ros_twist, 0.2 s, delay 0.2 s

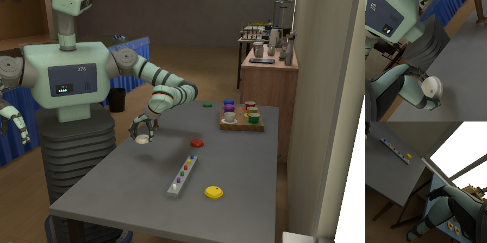R 511 -238 214, 0 0 -100, 82 57 0, 81, tips 13 -10 103, 18 89 104, 3 90 105. L 399 185 83, 0 0 -100, 78 62 1, 52, tips 13 -8 104, 20 -73 106, 6 -72 105. Base. Camera 1475 -205 575, -83 43 -35, 46 89 0

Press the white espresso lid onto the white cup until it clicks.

right_twist: {linear: {x: -0.001, y: 0.002, z: 0.001}, angular: {x: 0.00, y: 0.00, z: 0.00}}
right_gripper: {position: 0.081}
right_thumb: {thumb_x: 0.000, thumb_y: 0.000, thumb_z: 0.000}
right_index: {index_x: 0.000, index_y: 0.000, index_z: 0.000}
right_middle: {middle_x: 0.000, middle_y: 0.000, middle_z: 0.000}
left_twist: {linear: {x: -0.043, y: 0.185, z: 0.019}, angular: {x: 0.02, y: -0.01, z: 1.22}}
left_gripper: {position: 0.037}
left_thumb: {thumb_x: 0.000, thumb_y: 0.000, thumb_z: 0.000}
left_index: {index_x: 0.000, index_y: 0.000, index_z: 0.000}
left_middle: {middle_x: 0.000, middle_y: 0.000, middle_z: 0.000}
cmd_vel: {linear: {x: 0.000, y: 0.000}, angular: {z: 0.00}}
